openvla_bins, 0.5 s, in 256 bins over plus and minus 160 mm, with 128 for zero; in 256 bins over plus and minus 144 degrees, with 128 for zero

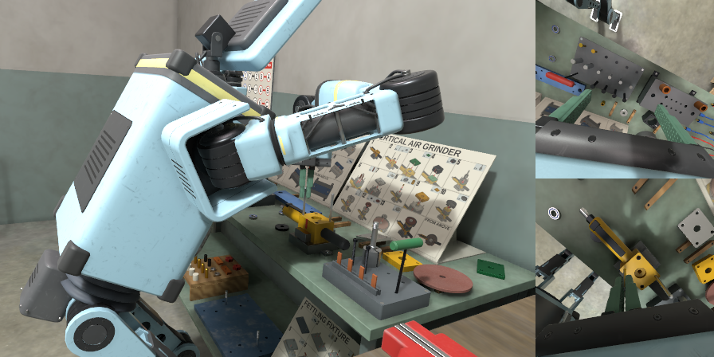R 95 35 1018, -6 97 23, 100 6 -2, 5. L -130 -200 1404, -7 97 24, -65 -23 72, 110. Base. Camera 407, 7 -97 -24

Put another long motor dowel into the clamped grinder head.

128 129 128 128 128 128 36 128 128 128 128 128 128 255 128 128 128
